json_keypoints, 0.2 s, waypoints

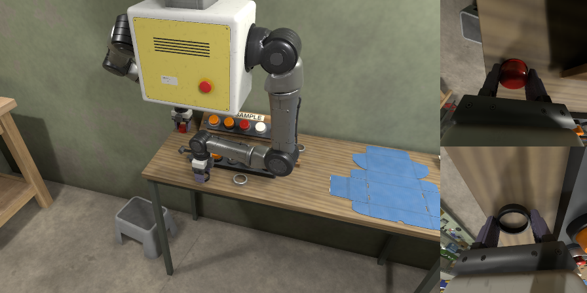R 97 43 19, 0 0 -100, 100 0 0, 59. L 398 270 22, 0 0 -100, 0 -100 0, 47. Base. Camera -797 -351 914, 75 26 -61, 32 -95 -1
{"right": {"points": [96.6, 42.9, 139.4, 56.9, 42.8, 19.3, 136.4, 42.8, 19.4]}, "left": {"points": [398.2, 270.4, 142.4, 398.1, 236.8, 22.4, 398.1, 304.1, 22.4]}, "base": [0.0, 0.0, 0.000]}

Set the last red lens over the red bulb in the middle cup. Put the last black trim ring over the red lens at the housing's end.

{"right": {"points": [98.6, 39.2, 154.1, 62.4, 39.2, 34.2, 134.6, 39.0, 34.1]}, "left": {"points": [394.1, 264.4, 159.2, 394.6, 233.6, 39.1, 394.7, 296.3, 39.4]}, "base": [0.0, -0.2, 0.000]}
